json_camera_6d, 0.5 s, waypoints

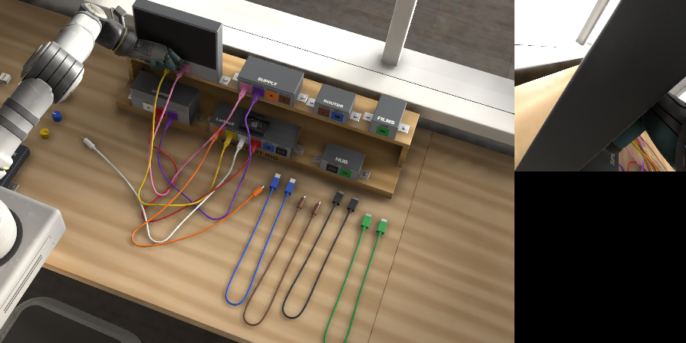R -200 -235 1664, 33 44 83, 90 13 -42, 12, tips 12 23 90, 14 57 91, 6 37 56. Base. Camera 2160, 4 -56 -83
{"arm": {"position": [-0.200, -0.235, 1.664], "rotation": [0.296, -0.888, 0.353, 0.896, 0.130, -0.424], "gripper": 0.012, "thumb": [0.012, 0.023, 0.090], "index": [0.014, 0.057, 0.091], "middle": [0.006, 0.037, 0.056]}, "base": [0.000, 0.000, 0.000]}

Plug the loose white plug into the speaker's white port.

{"arm": {"position": [-0.207, -0.230, 1.636], "rotation": [0.296, -0.888, 0.352, 0.896, 0.130, -0.424], "gripper": 0.012, "thumb": [0.013, 0.023, 0.090], "index": [0.015, 0.057, 0.092], "middle": [0.005, 0.037, 0.061]}, "base": [0.000, 0.000, 0.000]}
